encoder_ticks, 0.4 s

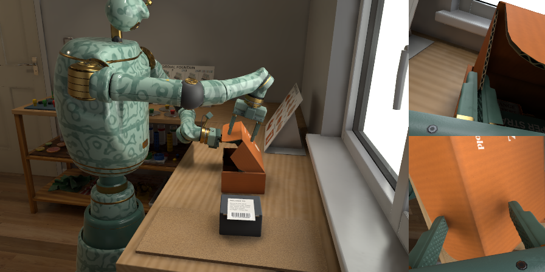R joints 89 -4 -77 47 136 -133 7, 518 8 196, -28 -2 -96, 96 7 -28, 76. L joints 40 36 -81 116 -11 -103 127, 493 153 119, 98 13 -16, 14 -99 3, 2. Torso joints 339. Base. Camera 591 -1223 610, -16 93 -32, 99 17 1
3059,1998,1169,2585,3598,530,2128,76,2499,2456,1125,3364,1918,880,3496,2,339,0,0,2048

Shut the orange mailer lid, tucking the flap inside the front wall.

3043,1964,1182,2504,3540,554,2064,75,2499,2457,1130,3368,1932,881,3492,0,339,0,0,2048
